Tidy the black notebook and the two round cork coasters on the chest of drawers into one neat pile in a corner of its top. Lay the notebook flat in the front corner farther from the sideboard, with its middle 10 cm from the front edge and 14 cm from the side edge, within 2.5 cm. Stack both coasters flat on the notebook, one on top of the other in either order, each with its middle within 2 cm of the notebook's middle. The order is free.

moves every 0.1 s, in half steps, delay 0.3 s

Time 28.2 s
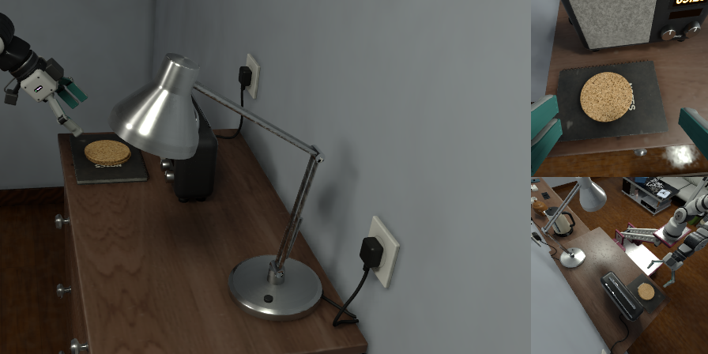C529 R424671592564574521523508403120e318573556

hold
hold
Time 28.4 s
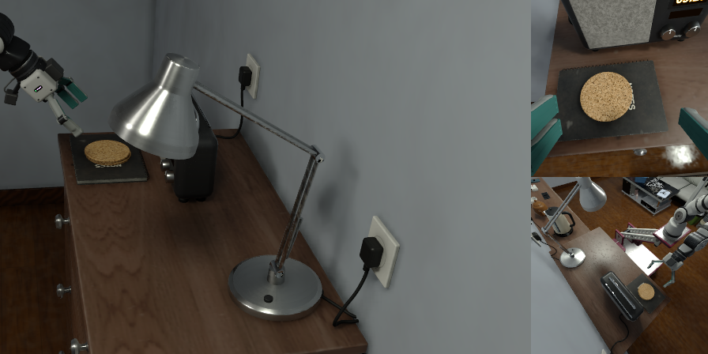C529 R424671592564574521523508403120e317574557

hold
hold
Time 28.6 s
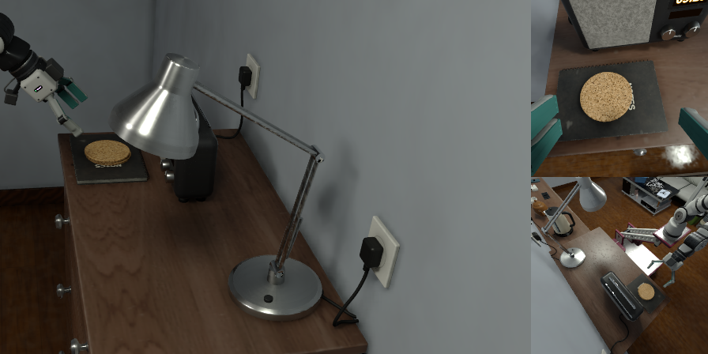C529 R424671592564574521523508403120e317574557

hold
hold
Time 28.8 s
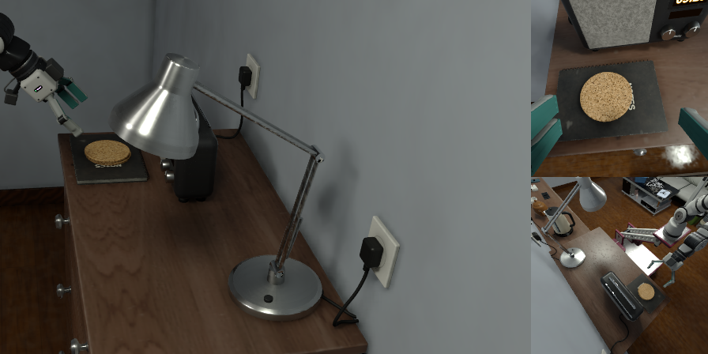C529 R424671592564574521523508403120e317574557

hold
hold
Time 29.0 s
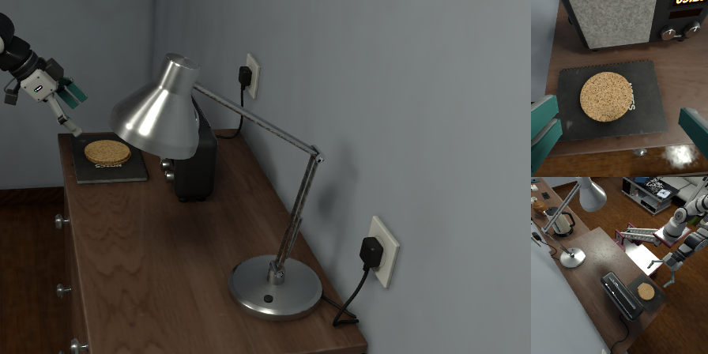C529 R424671592564574521523508403120e317574557

hold
